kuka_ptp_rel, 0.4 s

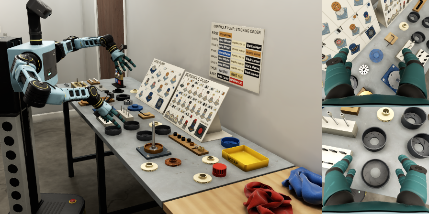R joints 65 60 -90 124 -135 45 -54, 473 -108 67, 49 42 -77, 65 -76 1, 100, tips 19 -58 131, 19 58 131, -19 58 131, -19 -58 131. L joints 101 94 -91 127 -94 60 -75, 481 323 251, 60 -23 -77, -35 -94 0, 112, tips 19 66 131, 19 -66 131, -19 -66 131, -19 66 131. Torso joints 702. Base. Camera 806 -1880 708, -5 95 -30, 100 5 0

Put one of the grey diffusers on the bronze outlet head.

R: PTP_REL {A1 -2.14, A2 -0.59, A3 -1.60, A4 -3.32, A5 0.21, A6 -4.88, A7 -4.32}
R: GRIP(99.8)
